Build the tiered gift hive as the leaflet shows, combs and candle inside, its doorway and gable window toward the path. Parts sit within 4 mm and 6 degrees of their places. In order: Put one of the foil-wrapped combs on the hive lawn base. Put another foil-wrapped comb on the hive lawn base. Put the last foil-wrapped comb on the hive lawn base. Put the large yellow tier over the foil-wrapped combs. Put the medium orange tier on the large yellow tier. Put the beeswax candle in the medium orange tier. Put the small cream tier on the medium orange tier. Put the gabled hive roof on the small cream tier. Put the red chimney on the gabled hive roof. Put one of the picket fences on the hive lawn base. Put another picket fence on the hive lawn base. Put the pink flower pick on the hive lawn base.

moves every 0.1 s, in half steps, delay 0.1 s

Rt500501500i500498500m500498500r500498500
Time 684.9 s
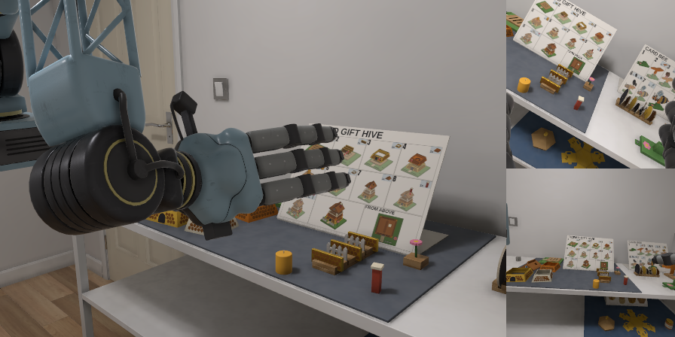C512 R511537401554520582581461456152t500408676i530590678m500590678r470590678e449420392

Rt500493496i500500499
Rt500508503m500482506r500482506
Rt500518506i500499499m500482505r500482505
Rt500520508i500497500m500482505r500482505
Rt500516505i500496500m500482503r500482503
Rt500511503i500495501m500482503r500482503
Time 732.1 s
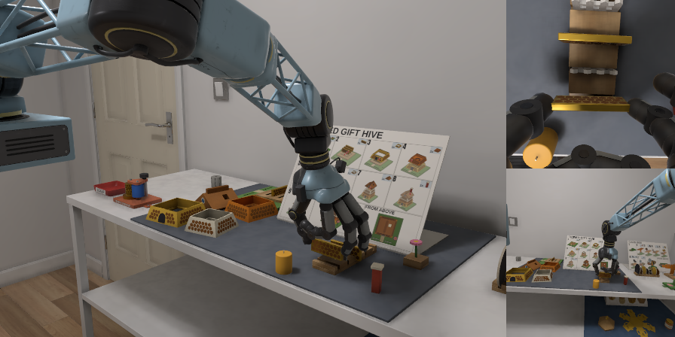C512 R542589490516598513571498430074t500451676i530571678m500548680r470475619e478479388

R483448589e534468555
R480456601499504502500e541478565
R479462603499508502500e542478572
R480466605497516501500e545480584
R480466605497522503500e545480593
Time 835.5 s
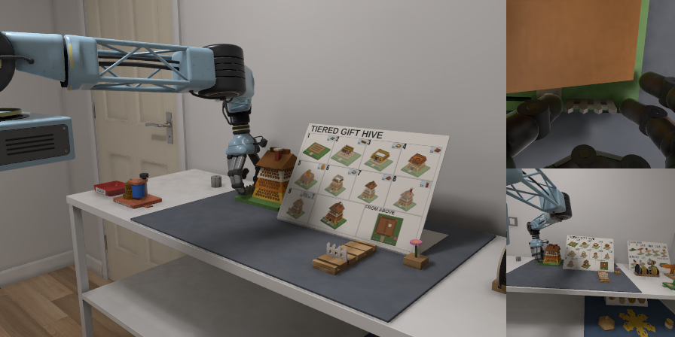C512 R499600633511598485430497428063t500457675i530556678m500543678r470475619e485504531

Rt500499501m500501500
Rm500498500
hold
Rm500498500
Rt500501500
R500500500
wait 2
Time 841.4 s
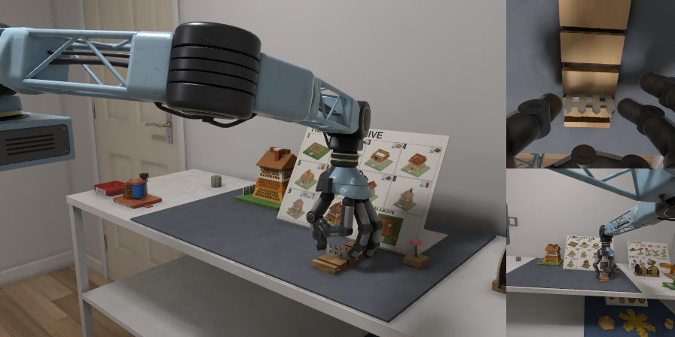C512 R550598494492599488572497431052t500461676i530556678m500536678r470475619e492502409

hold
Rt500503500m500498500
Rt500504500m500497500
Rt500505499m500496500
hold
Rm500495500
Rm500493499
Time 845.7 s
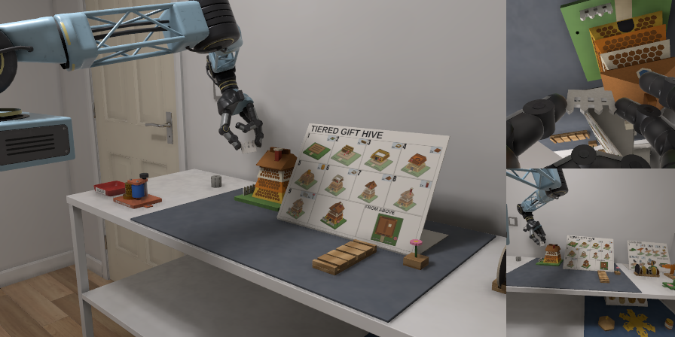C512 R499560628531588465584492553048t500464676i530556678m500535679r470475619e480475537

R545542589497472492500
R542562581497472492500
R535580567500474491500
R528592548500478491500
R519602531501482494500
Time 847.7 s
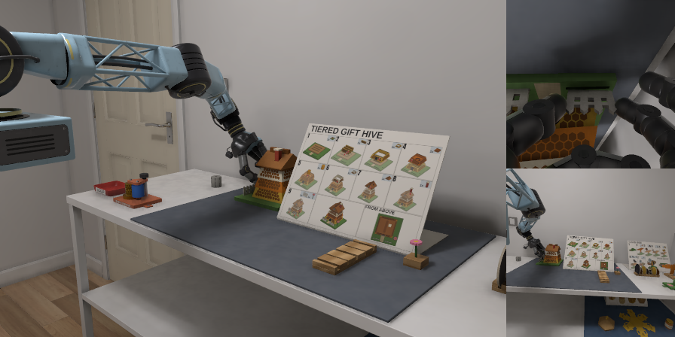C512 R512597651549584475563486576048t500464676i530556678m500535679r470475619e460503560

R500502500
R497500501
R496500500
R496500500
R501500498503500503500
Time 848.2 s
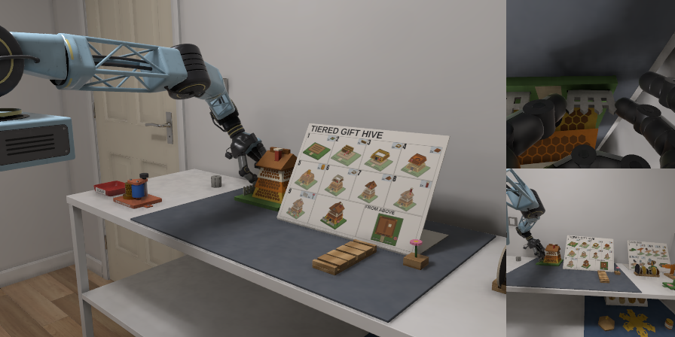C512 R511598651549584475563486576048t500464676i530556678m500535679r470475619e460503560

R503500497506500507500
hold
R501500498
hold
hold
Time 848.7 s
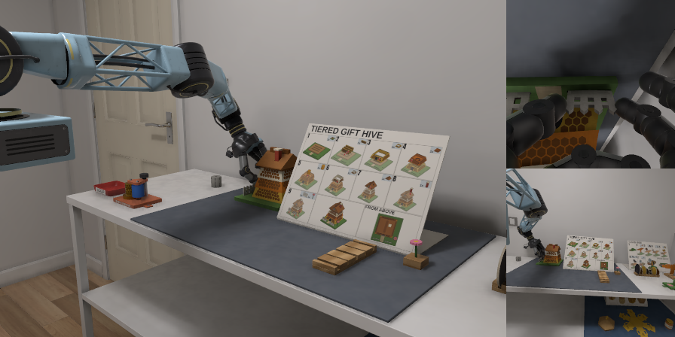C512 R512598651546586477563486576048t500464676i530556678m500535679r470475619e462503558

R507500494509502513500
R512500492516502527500
R520500489519502535500
R518502490518502537500
R514504493517502534500
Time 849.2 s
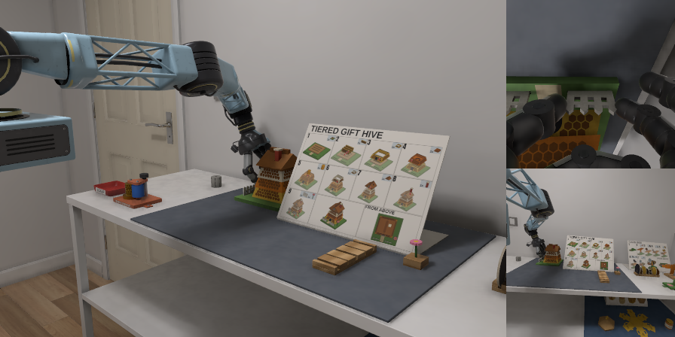C512 R514599650527595487567491574048t500464676i530556678m500535679r470475619e471502550

R512502492517502530500e537518458
R509500495513500519500e528516469
hold
hold
hold
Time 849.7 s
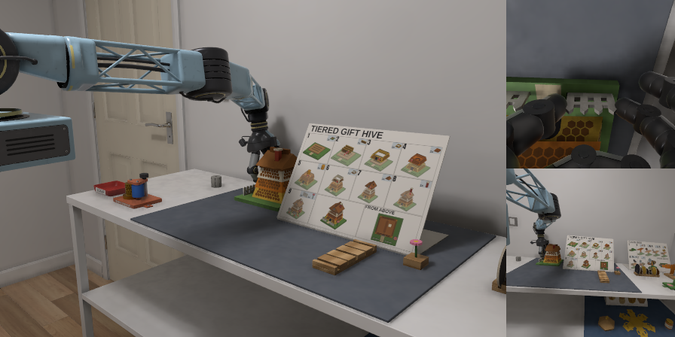C512 R515599649513599495568494573048t500464676i530556678m500535679r470475619e476505544

hold
hold
hold
R501500498
hold
hold
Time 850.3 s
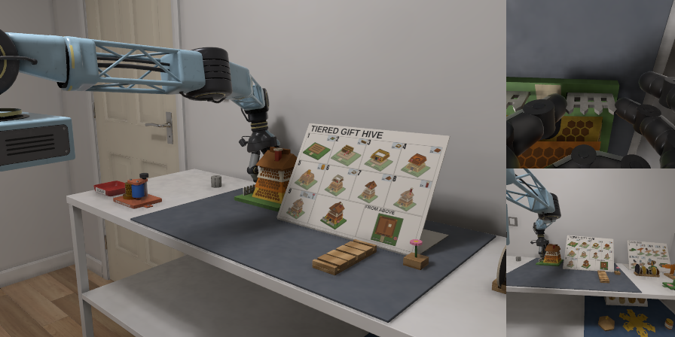C512 R515599649513599495568494573048t500464676i530556678m500535679r470475619e476505544

hold
Rt500492500i500488500m500508500
Rt500487500i500486500m500512500
Rt500483500m500513500
Rt500492500m500507500
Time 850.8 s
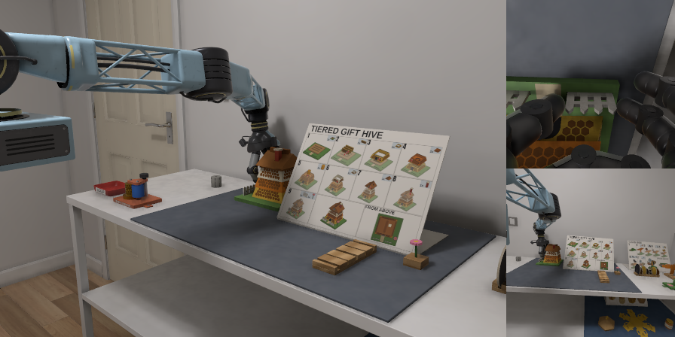C512 R515599649513599495568494573058t500459676i530548678m500540679r470475619e476505544

Rt500501500m500499500
hold
Rm500496499
hold
hold
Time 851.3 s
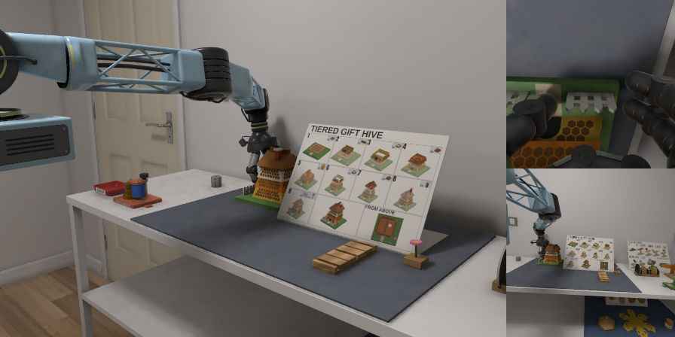C512 R515599649513599495568494573066t500454676i530543678m500543678r470475619e476505544

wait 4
R499498502
hold
hold
hold
R501480498
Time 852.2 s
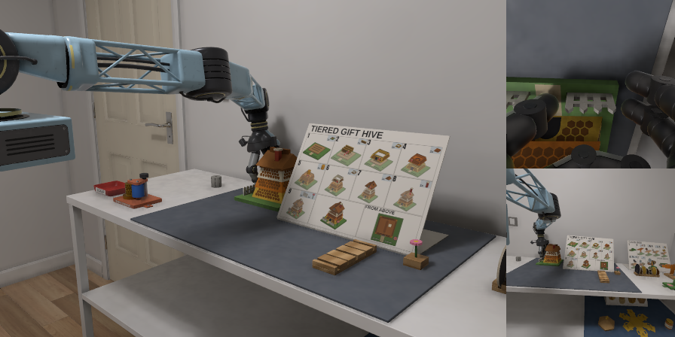C512 R515599649513599495568494573065t500455676i530543678m500543678r470475619e476505544

R499454497
R500422496
R500402491500502500500
R500392480500506500500
R502390466500510500500
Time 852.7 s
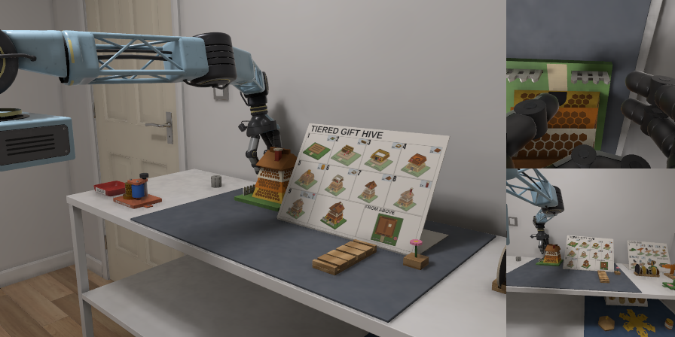C512 R515580647514599495570494572065t500455676i530543678m500543678r470475619e480493539

R504396449501516503500
R505404436502524505500
R506418419502532505500
R507432408502534505500e544456408
R506450397502536505500e545464397
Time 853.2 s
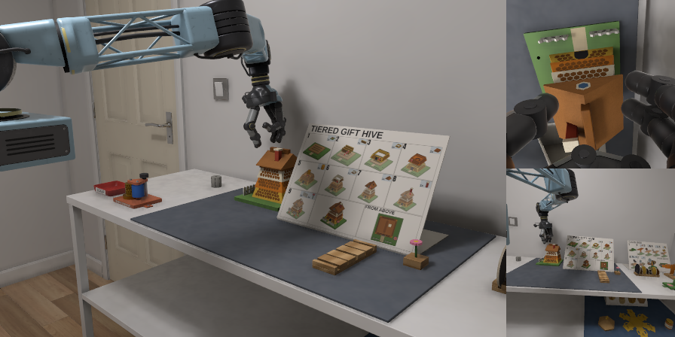C512 R516557630511599495583493555065t500455676i530543678m500543678r470475619e491477520

R507464389503536503500e543468388
R509476385503538503500
R510484383502538505500
R510492383502536505500
R512496382503536503500
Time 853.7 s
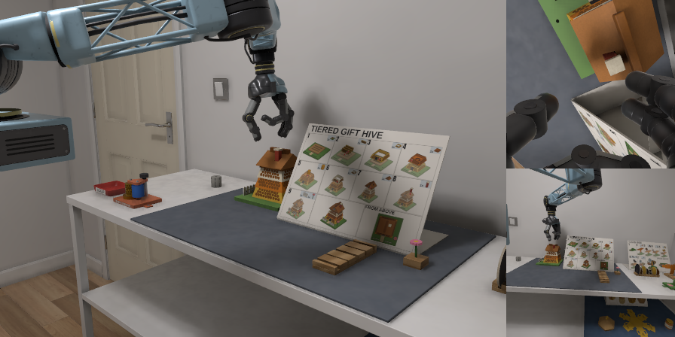C512 R518551601508600496597493525065t500455676i530543678m500543678r470475619e500470490

R517496382503536503500e516488384
R522498385505538504500e511494384
R528502387505538503500e505494383
R530502386504536502500e498490389
R534502388504536502500e494492394
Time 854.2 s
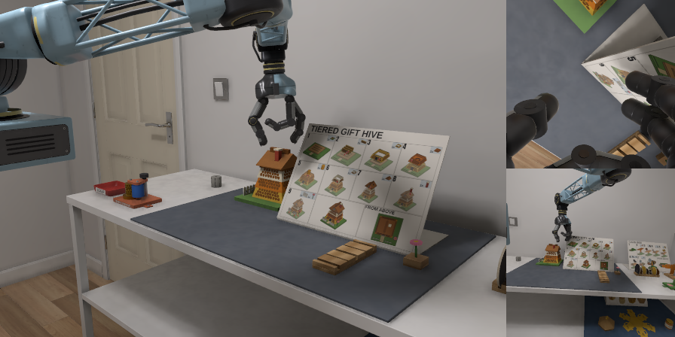C512 R524550572506600498600494493065t500455676i530543678m500543678r470475619e502466460

R541502391504536502500e490496397
R547504392504536502500
R552506396504536500500
R557508401503536499500
R562510403503536499500
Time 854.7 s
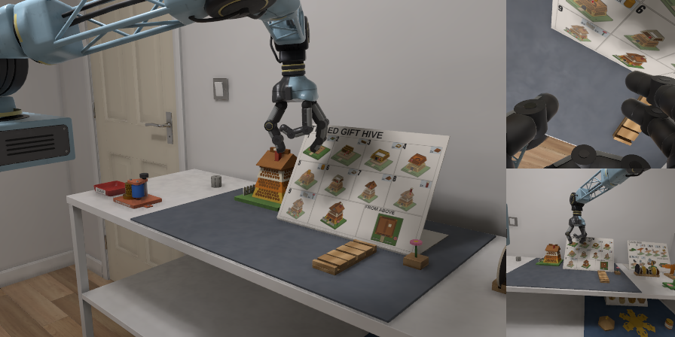C512 R536551545506600501592495461065t500455676i530543678m500543678r470475619e498465435

R567510407503536497500e484510433
R572512410503536497500
R576514416503536497500
R582516421503536497500
R585516425503536497500
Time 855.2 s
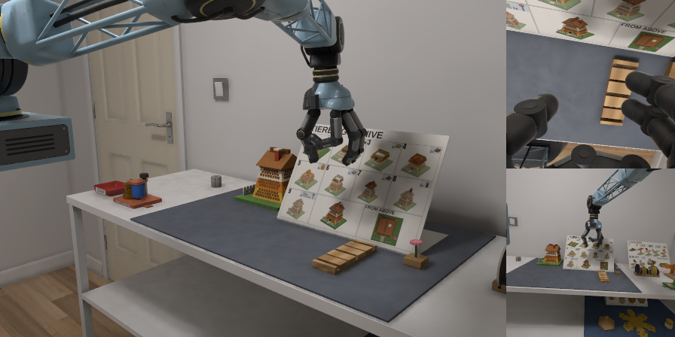C512 R552554524507600502577495436065t500455676i530543678m500543678r470475619e495467423

R588516428503536495500e497520479
R590518429503536495500
R589520431503536495500
R588524433503536495500
R584534437503534495500
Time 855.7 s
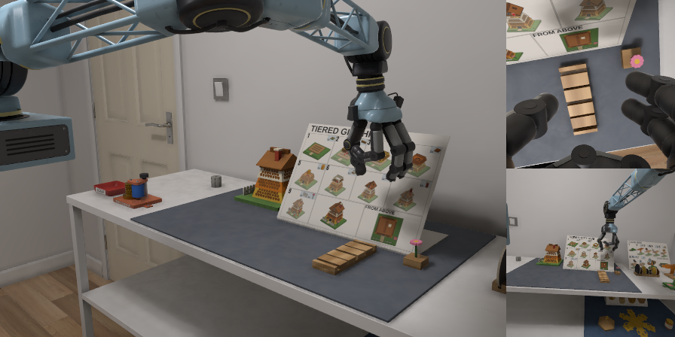C512 R575559505510599502552496415065t500455676i530543678m500543678r470475619e494472418

R577554443501532494500
R566572451501530494500
R546590466500522496500e510560507
R530594478500516496500
R514582489
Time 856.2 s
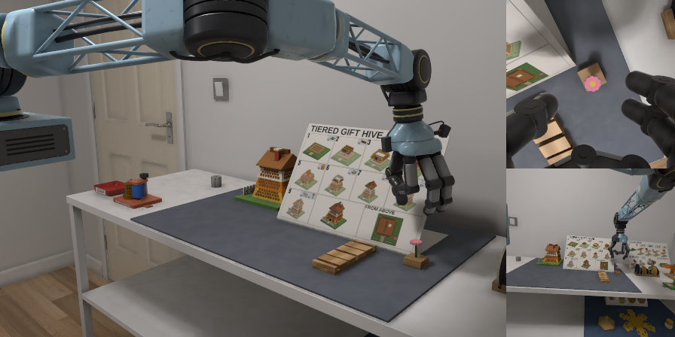C512 R592579492513599500528496404065t500455676i530543678m500543678r470475619e497485420

R505558498
R499530502
R498510504501500498500
R499500502
hold
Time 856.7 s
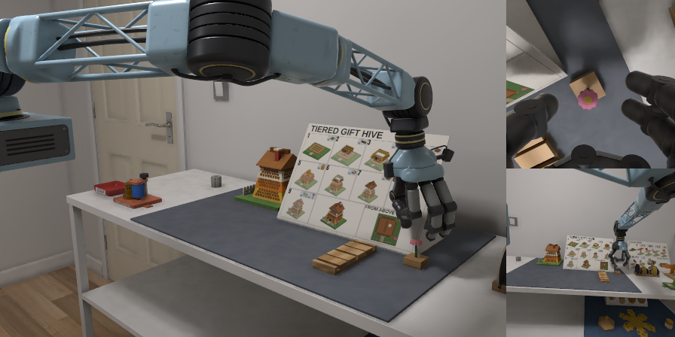C512 R593586492515599500527496404065t500455676i530543678m500543678r470475619e497489420

Rt500512500m500489500
hold
Rt500511500m500489500
hold
hold
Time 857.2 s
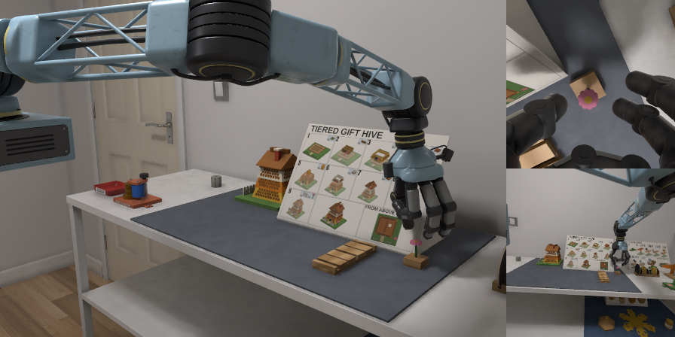C512 R593586492515599500527496404043t500465676i530543678m500532678r470475619e497489420

hold
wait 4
R496514500498500495500
R494528499497500492500
R494536499499500493500
R496532498500502496500
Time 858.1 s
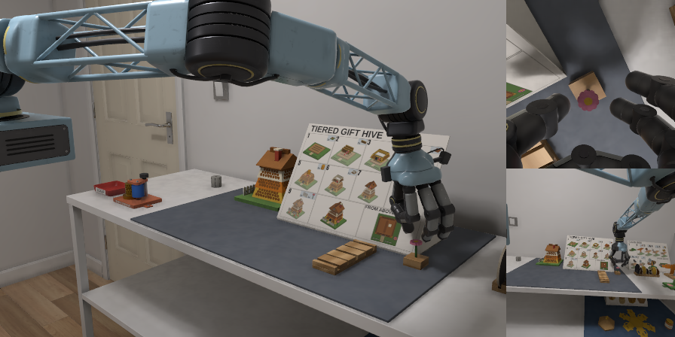C512 R592590492518598499527494404040t500467676i530543678m500530678r470475619e497490419

R498520499
hold
hold
hold
R500500500t500507500m500497501
hold
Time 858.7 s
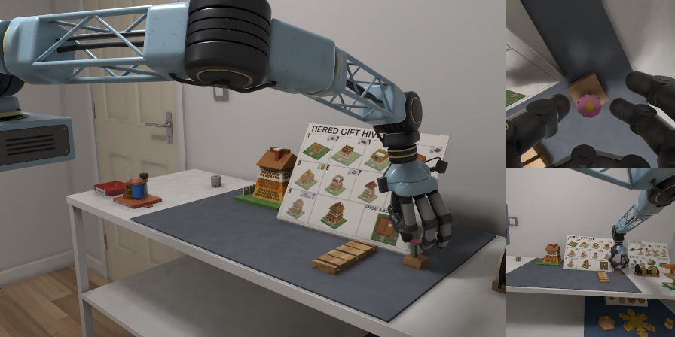C512 R592594492519598498526493404040t500467676i530543678m500530678r470475619e497491419

Rt500507500m500497501
Rt500507500m500496500
Rm500495500
Rt500503500m500495500
Rm500495500
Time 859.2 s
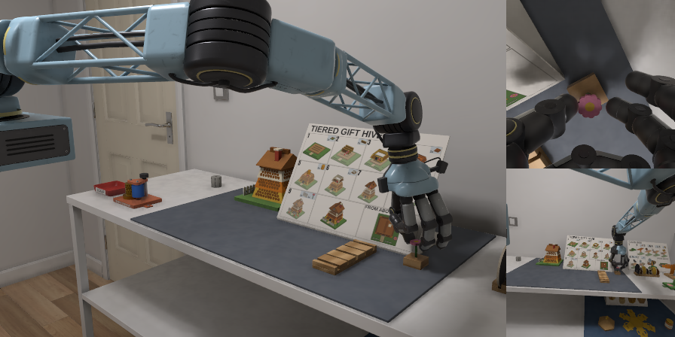C512 R592594492519598499526493404026t500476676i530543678m500526679r470475619e497491419

Rm500495500
Rm500496499
Rm500496499
Rm500495498
Rt500501499m500494498
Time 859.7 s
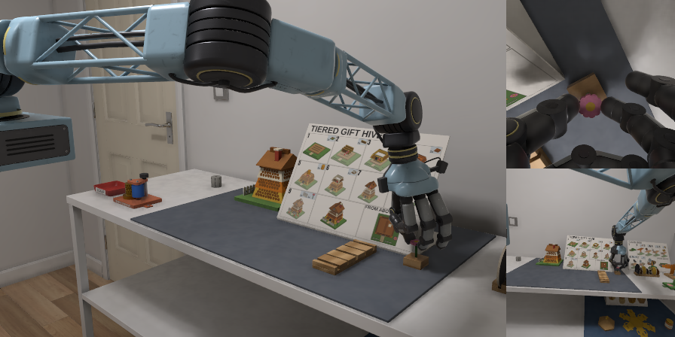C512 R592594492519598499526493404020t500477676i530543678m500520679r470475619e497491419

R500496500t500502499m500493498
R500482500t500503499
R495466502t500505499
R478456514t500506498
R457458531
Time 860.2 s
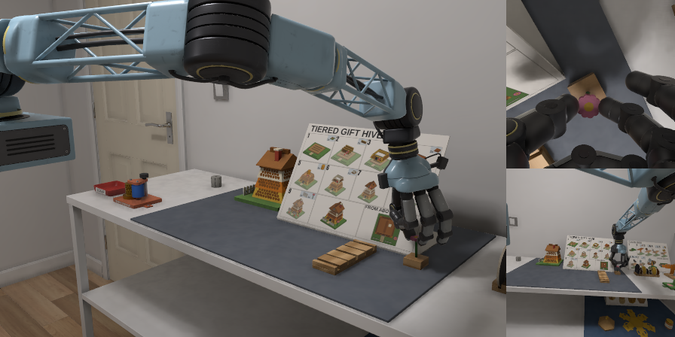C512 R592590492520598499526493404019t500476676i530543678m500518678r470475619e497489418

R435470551e494470493
R418484564501498498500e494474493
R408496570e496478498
R408498570e501484507
R409500573500500500500e504486515
